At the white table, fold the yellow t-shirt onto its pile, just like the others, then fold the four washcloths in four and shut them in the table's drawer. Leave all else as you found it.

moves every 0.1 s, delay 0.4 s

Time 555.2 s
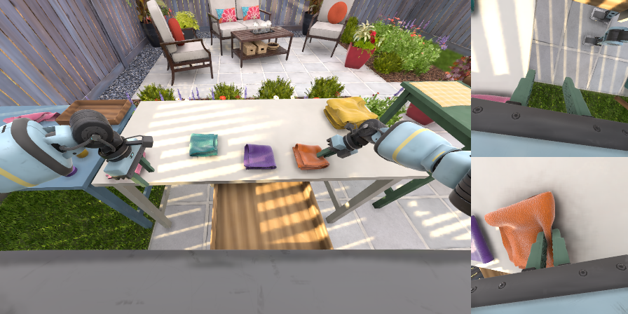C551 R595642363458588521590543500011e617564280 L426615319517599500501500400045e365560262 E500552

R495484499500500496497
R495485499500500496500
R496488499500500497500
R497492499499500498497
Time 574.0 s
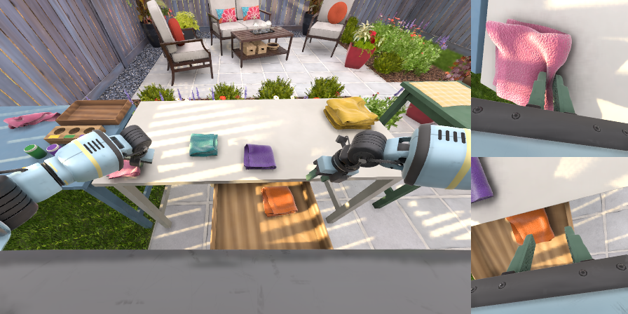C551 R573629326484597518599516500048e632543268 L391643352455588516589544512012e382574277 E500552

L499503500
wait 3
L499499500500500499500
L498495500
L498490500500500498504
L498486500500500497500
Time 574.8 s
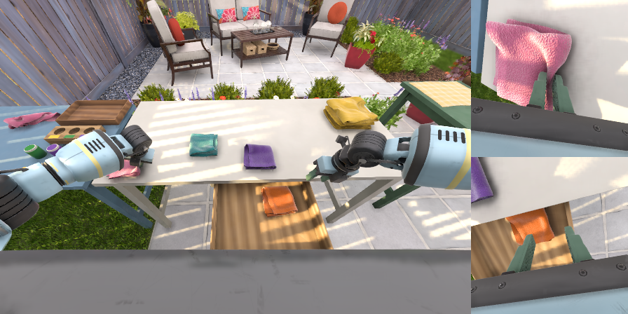C551 R573629326484597518599516500048e632543268 L391643352455588515589544511012e383574278 E500552

L497484500501500496504
L496484499501500496500
L495484499500500496500
L494485499500500496500
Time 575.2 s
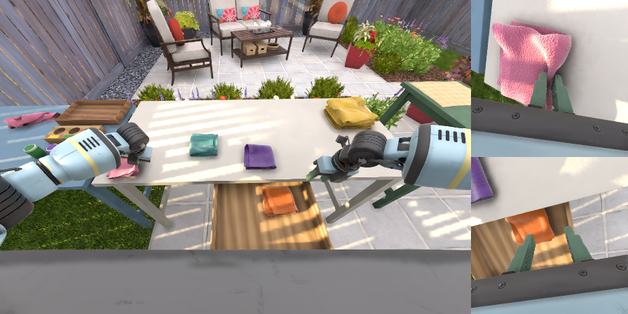C551 R573629325484597518599516500048e632543267 L390638352457589515590541512010e381572276 E500552

L495488499
L496492499500500498500
L499496500
hold
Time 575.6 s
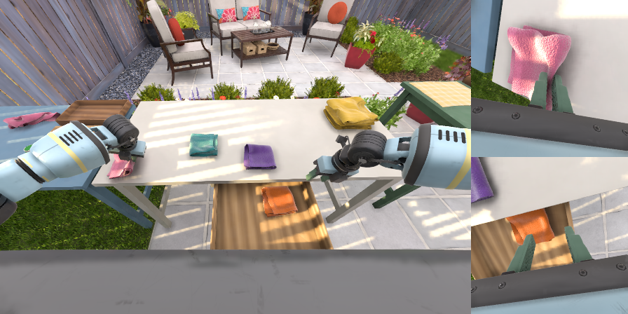C551 R573629326484597518599516500048e632543267 L388632351463591516593536512010e377568274 E500552

hold
hold
hold
hold
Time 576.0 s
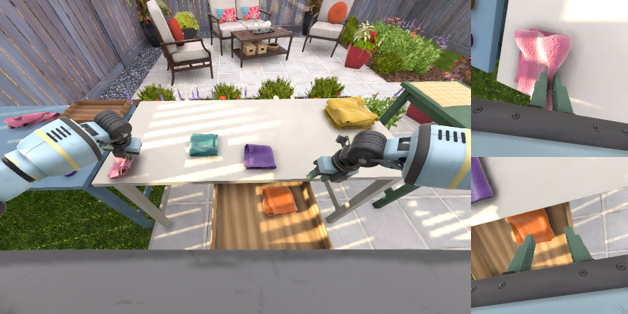C551 R573629325484597518599516500048e632543267 L387629351464592516593534512010e376567273 E500552

L497493500
L494485499500501499500
L492476498500502498500
L493473496500502498500
L497475494500502498500
L501481492500502499500
L508485485500503499500
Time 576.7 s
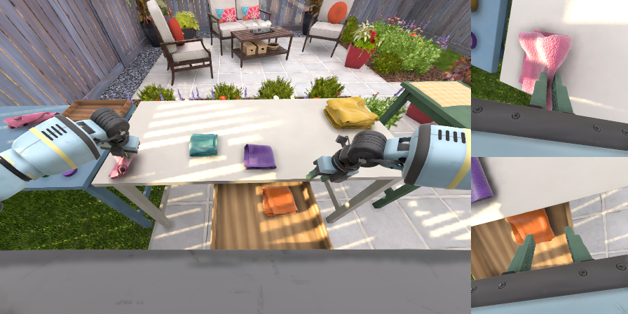C552 R573629325484597518599516500048e632543267 L386625351465592517594533511010e373565271 E500552

L516487477500504500500e489491488
L524490470500504500500
L530491466500503500500
L533494466499503500500
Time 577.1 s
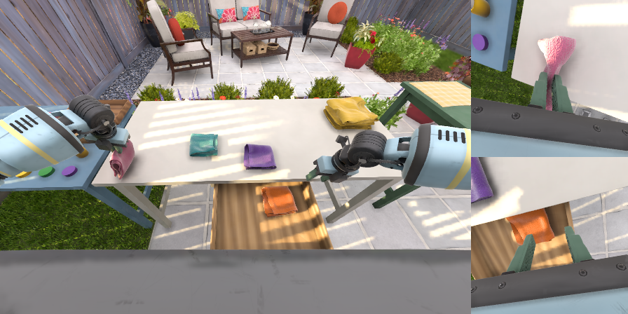C551 R573629325484597518599516500048e632543267 L385615348468593518595531508010e369561268 E500552

L535496469499503500500
L535500472
L535503474500501501500
L537506475500500502500
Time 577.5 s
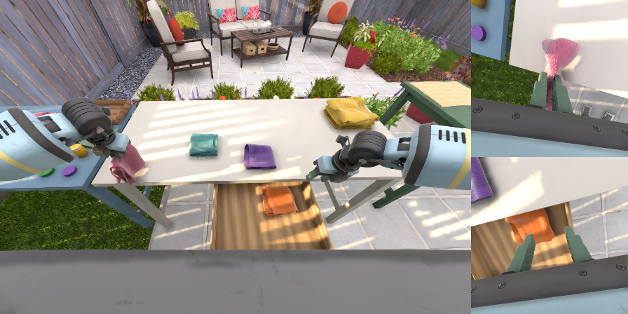C551 R573629325484597518599516500048e632543267 L396610335469593521595531503010e366559263 E500552

L540508476500500502500
L542509479499500502500e521508525
L542510482499500503500e524499530
L540511487e527494532
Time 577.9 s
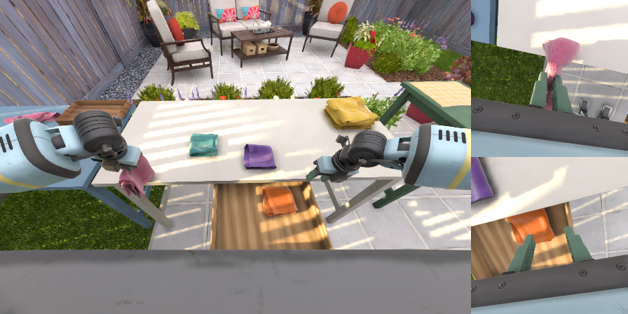C551 R573629325484597518599516500048e632543267 L412611323468592521595533501010e369562266 E500552

L538512492500501502500e531493532
L535515496500500503500e533495530
L535517498500500503500e536494529
L534520499499500502500e538494527
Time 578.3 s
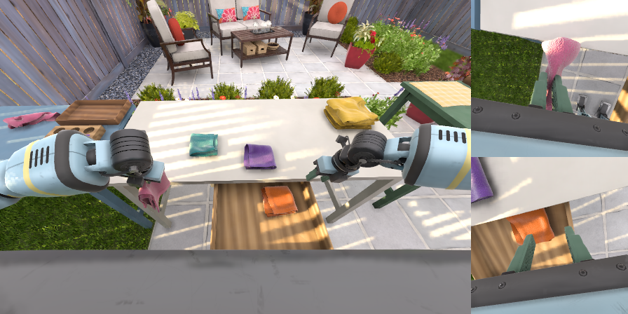C551 R573629326484597518599516500048e632543268 L430615314464591521593536501010e379563278 E500552

L533522499499500502500e539495525
L532521499500501503500e541494522
L531519499500501503500e541499518
L530515500500500502500e538502513
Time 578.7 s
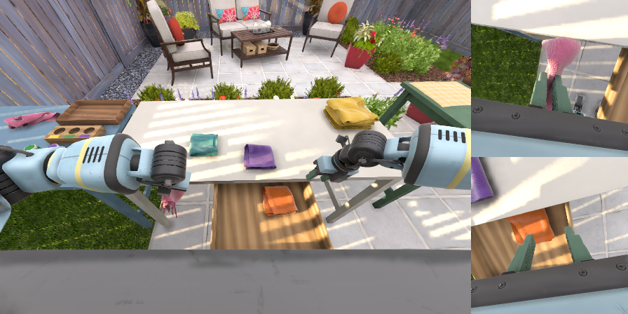C551 R573629326484597518599516500048e632543268 L445622313460589521592540501010e394561291 E500551

L529513499500500502500e537500511
L529507500e535498509
L528506500500500501500
L527505501
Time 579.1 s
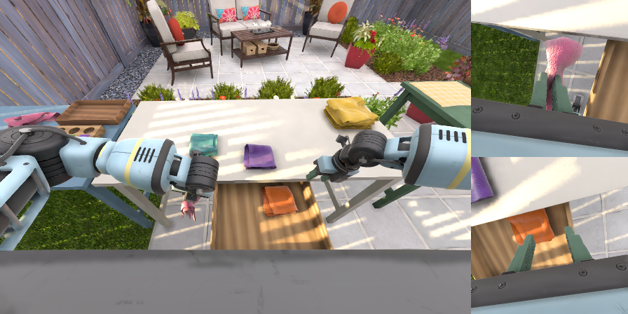C551 R573629325484597518599516500048e632543267 L459630312457588520590544500010e412560299 E500552

L525504501
L524504501500501501500
L524506500
L524507501
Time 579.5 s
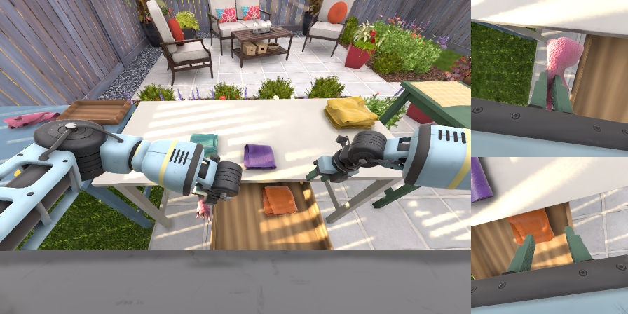C551 R573629325484597518599516500048e632543267 L472634312455587520589546501010e426561302 E500552

L522507501
L521507501
L520508501
L516507501
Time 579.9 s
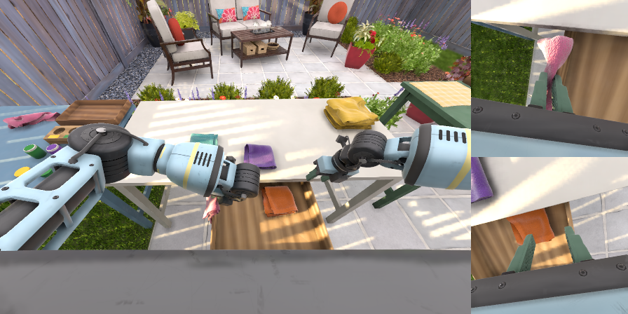C551 R573629325484597518599516500048e632543267 L482636313454586520588547500010e436564302 E500552

L510505501
L505503501
L502501500
hold
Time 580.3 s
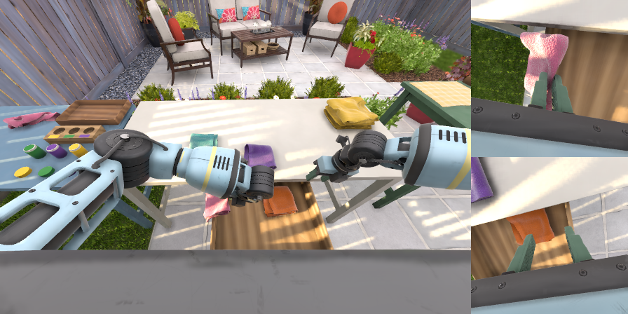C551 R573629325484597518599516500048e632543267 L491640313454586521588547500010e445567300 E500552

hold
hold
L503503500
L507507500
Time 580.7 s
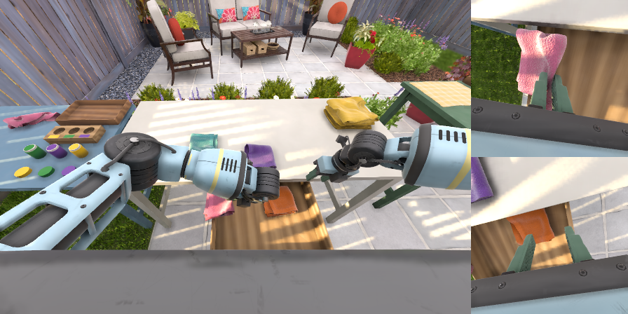C551 R573629325484597518599516500048e632543267 L493641314454586521588547500010e446567300 E500552

L511512501
L514514502500500499500
L515515501
L515515501500500499500
L514515502500500498500
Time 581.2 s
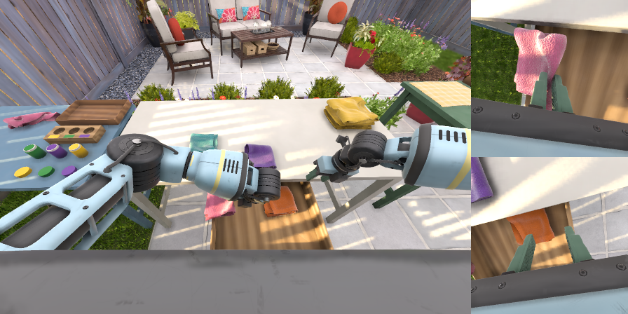C551 R573629325484597518599516500048e632543267 L495643314454586521588547500010e449569299 E500552

L513515502500500498500
L513515503500500497500
L513515503500500497500
L513514503501501497500
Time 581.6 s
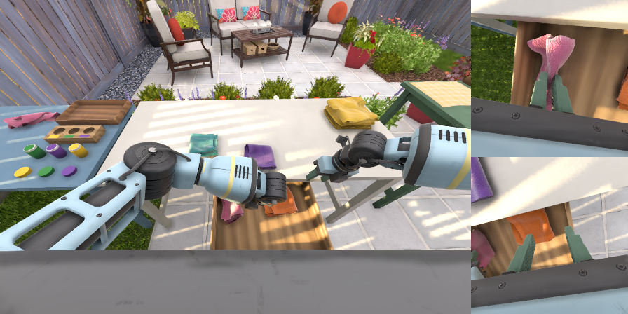C551 R573629325484597518599516500048e632543267 L502650314455587520589546500010e456573296 E500552

L513514504501501496500
L512513506500500495500
L512512507500500495500
L512511508500500495500
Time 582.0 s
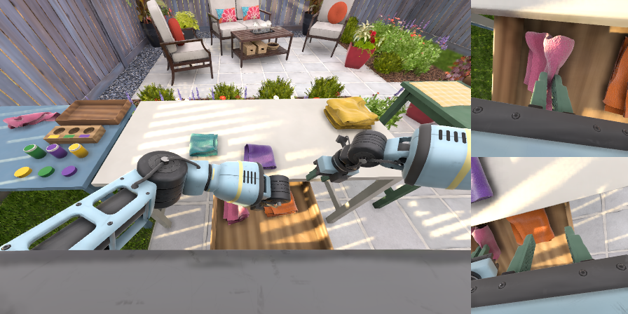C551 R573629325484597518599516500048e632543267 L507656316459589520591542500010e461577293 E500552

L512510508500500494500
L512510508500500493500
L512509508500500493500
L510506506500500494500
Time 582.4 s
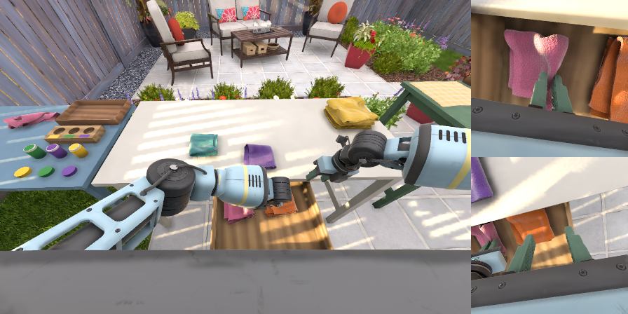C551 R573629325484597518599516500048e632543267 L512662318465591521593536500010e465580290 E500552

L507504504500501495500
L503503502
hold
hold
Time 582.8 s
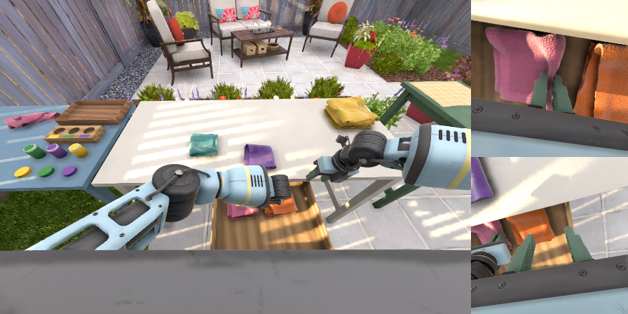C551 R573629325484597518599516500048e632543267 L517666322473594520596527501009e466581289 E500552

hold
L501500505500499499500
L502501509500499498510
L503501507500500498503
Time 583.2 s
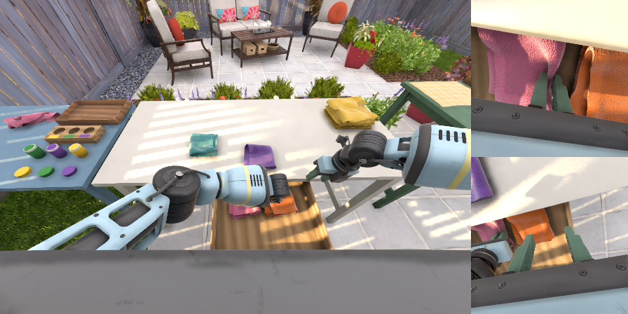C551 R573629325484597518599516500048e632543267 L519667323476595521597524500009e466582289 E500552

L503500502500500499508
L504499500
L504499500500500499521
L505498500500500498500
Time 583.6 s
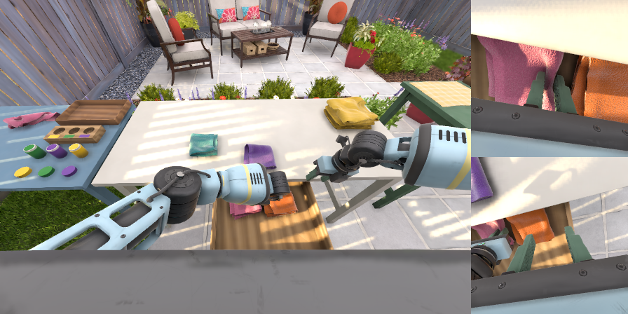C551 R573629325484597518599516500048e632543267 L519667325478595520597522501013e467582288 E500552

L506497500500500497507
L505496500500500496500
L503493500500500496500
L501489499500500497500
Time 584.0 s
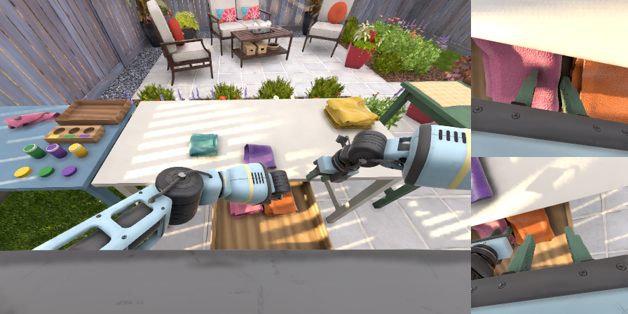C551 R573629325484597518599516500048e632543267 L521666325480596520598521501036e468581288 E500552

L501487497500500497500
L500491498
L500497500500500499503
L500500500
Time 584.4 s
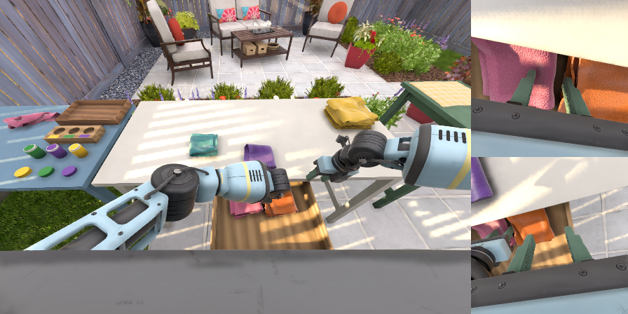C551 R573629325484597518599516500048e632543267 L523663325485597520599516501044e465580290 E500552

hold
hold
hold
L500493498
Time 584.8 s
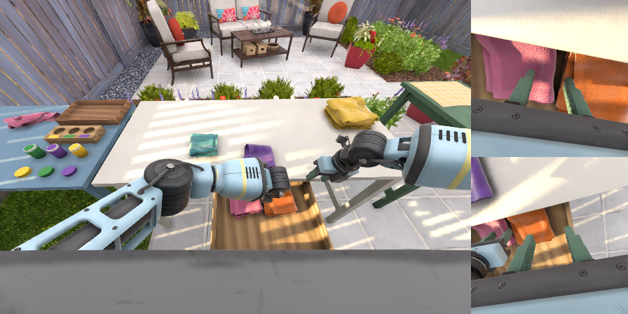C551 R573629325484597518599516500048e632543267 L523661324487597520599513501047e462579292 E500552

L500484495
L498475493500500498500
L497470493
L496469495500500498500
L495471497500500497500
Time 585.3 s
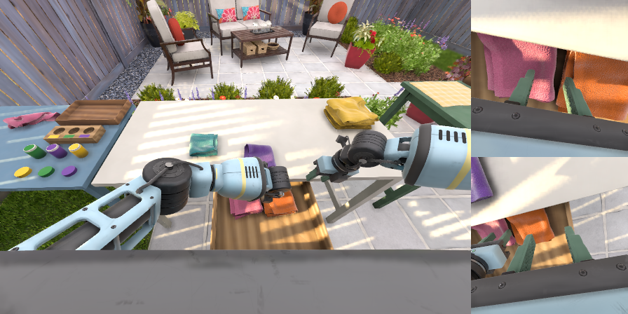C551 R573629325484597518599516500048e632543267 L523658323487597521599513501047e461577293 E500552

R500500501 L492473500500500497500
R499499503 L489474504500500497500
R497497507499500500500 L482476509500500497500
R496495511499500501500 L474476514500500496503e467483508
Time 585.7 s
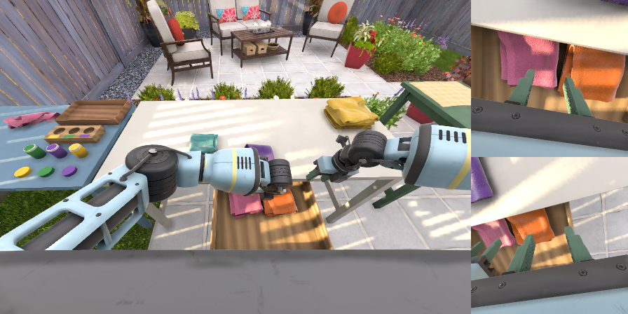C551 R573629325484597518599516500048e632543267 L521645321491597521600509501047e453571298 E500552

R494494515 L467477520500500496500
R493494517 L463478524500500496500
R492495518499500500500 L461482525500500496500
R492495519 L459485527501500496500
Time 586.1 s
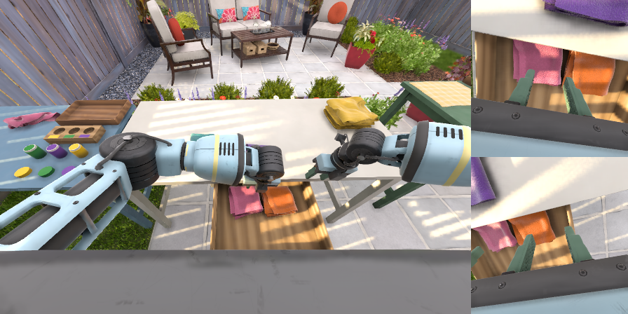C551 R572628328484597517599516500048e630543270 L514634325496598521600504501048e441565301 E500552

R492496519 L460489528501500496500
R491497518500500501500 L463494527500500497500
R489499518 L464497527500500497500
R487500517 L464500528500500497500
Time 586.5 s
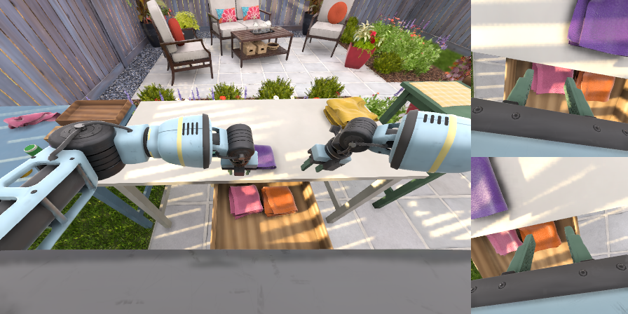C551 R569626336483597516599517500048e626543275 L497625336502597522600497501050e423560302 E500552

R485500517499500500500 L462501530500500498500
R483500518 L462500531501500498500
R482501518 L463500532501500498500
R481501518500500501500 L464501532500500498500
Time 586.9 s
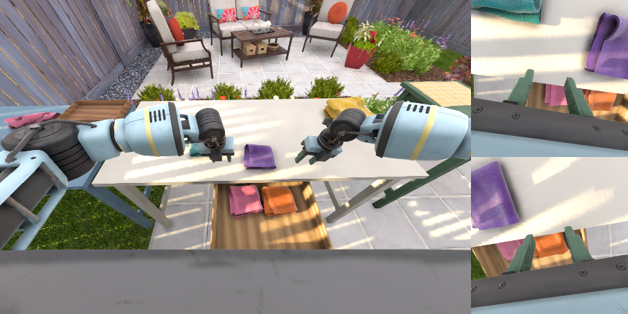C551 R564625344482597516598518500048e620543281 L480623348507597523600492500050e410559299 E500552

R481501517 L465500532500500497500
R482501516 L467500531501500497500
R483501515 L471500528501500498500
R484502514 L477501524501499498500
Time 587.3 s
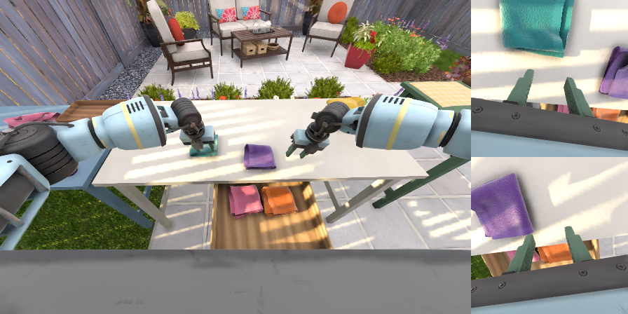C551 R556625352482597515598518500048e612545289 L464624361510597523599489500050e403559296 E500552

R487504512 L481503521501498498500
R489507510499500501500 L484507518501497498500
R490511509 L487514515501497498500
R491515508500500500500 L489520513501496498500
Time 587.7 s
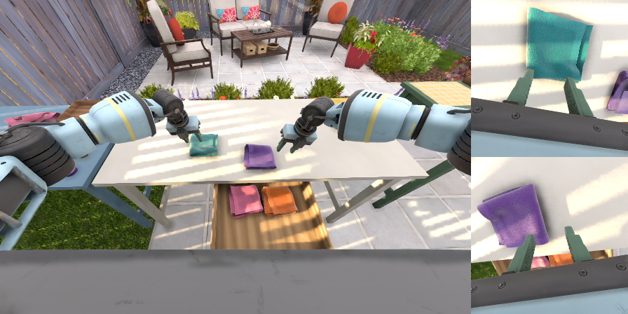C551 R549626359481597515598519500048e604547294 L451624373514596524599485501050e403560296 E500552

R493514506e488505506 L493518510501496498500
R496510504 L496514506
R498505502 L499507503501499500500
L500501501
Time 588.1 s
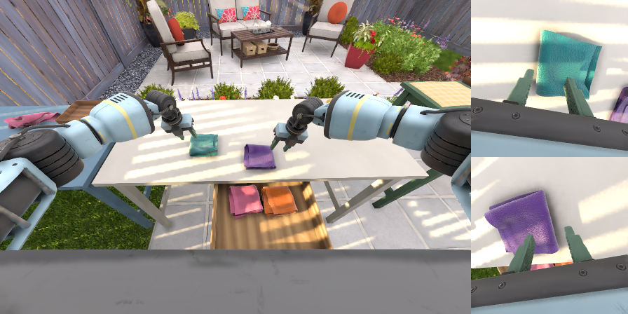C551 R544631363481597513598519500048e597551297 L445629380516595526598482505050e406563296 E500552

hold
hold
R500505500500499500500
R500509500
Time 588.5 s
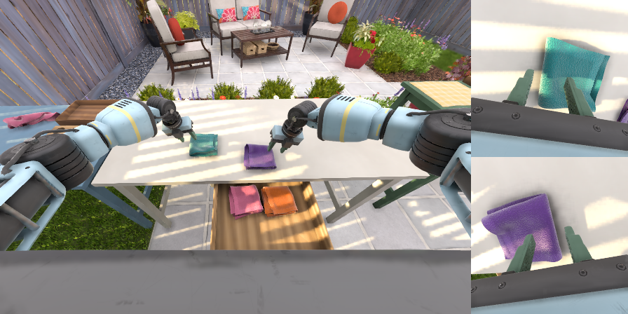C551 R543633364481597514598519500048e595551298 L444632382517595527598481507050e408565296 E500552

R499513500500498499500
R499514500
R499514499500498500500
R500512500
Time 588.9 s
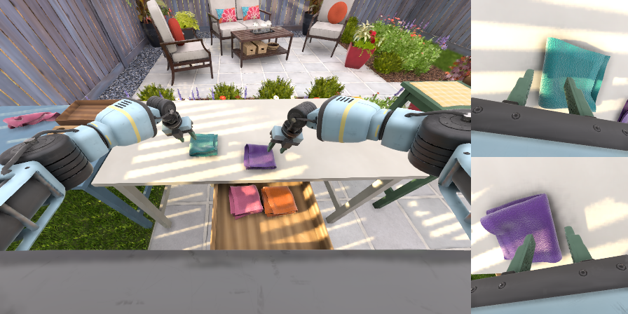C551 R543635364481597514598519501048e594552298 L444633381516595527598481507050e408565296 E500552

R500510500
R500509500
R500507500
R500504500
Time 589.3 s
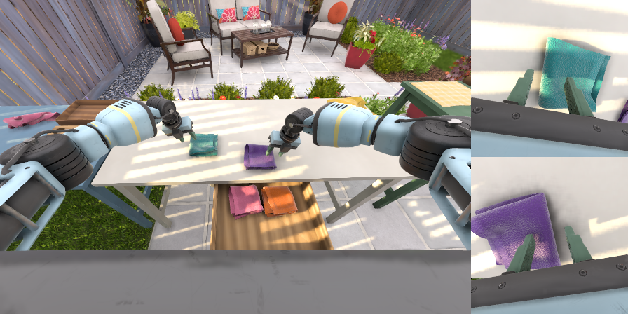C551 R543641363481597513598519504048e592556298 L444633381516595527598481507050e408565296 E500552

R500502500
hold
hold
R498502500500500502497
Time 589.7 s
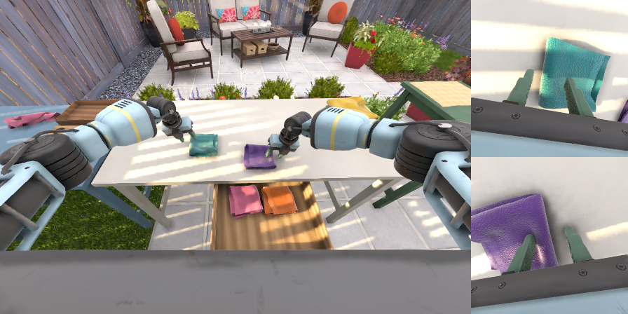C551 R543643364481597513598519504048e592557298 L444633382516595527598481507050e408565296 E500552

R496502500500500505494
R496502500500500506495
R497502500500500506493
R496502500500500505500
R496502500500500505495
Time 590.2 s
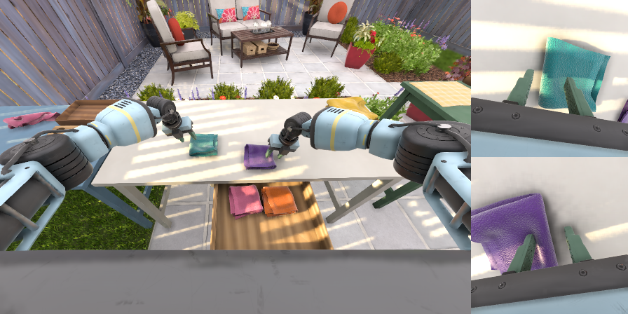C551 R542644363478597513598521504043e592558298 L444633382516595527598481507050e408565296 E500552

R495502500499500506500
R497502500499500507495
R495502500500500509500
R497502500500500509495
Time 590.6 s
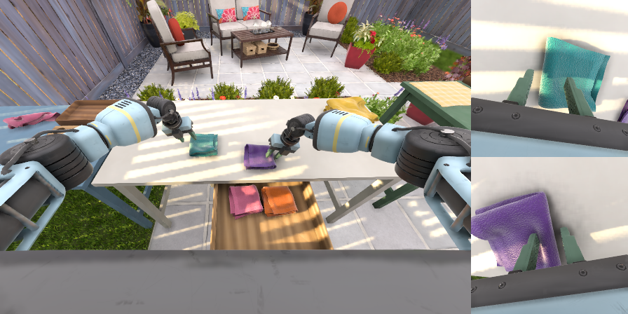C551 R540644364471595513596529504031e594560297 L444633382516595527598481507050e408565296 E500552

R496502500500500507500
R496502500500500504494
R495502500
R497500500
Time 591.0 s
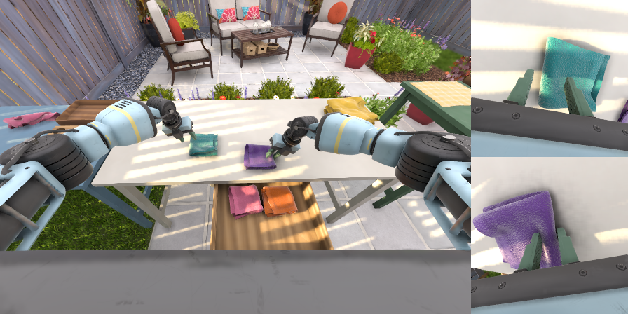C551 R539643363460591513592540503021e596564295 L444633382516595527598481507050e408565296 E500552

R498500500500500500494
hold
R500501500500500500496
hold
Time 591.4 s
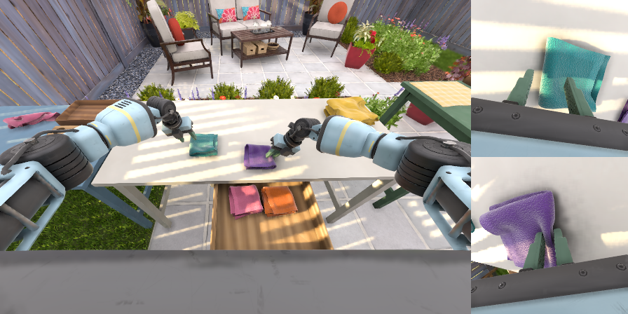C551 R538643363456589512590544503016e596565294 L444633382516595527598481507050e408565296 E500552

hold
hold
R500502500500500500497
R500502500500500500504
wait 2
R500498500500500499500
R500494500500500498500
R499489500500500497500
